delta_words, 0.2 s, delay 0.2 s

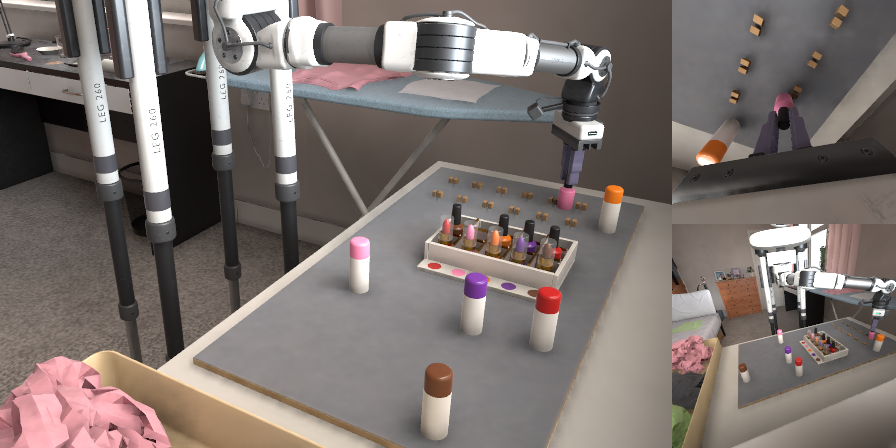R 466 459 1188, 1 100 1, -15 -1 99, 16. Base. Camera 540, 0 43 90, 100 0 0

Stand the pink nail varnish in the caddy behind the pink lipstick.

R up 11 near 1 close 6
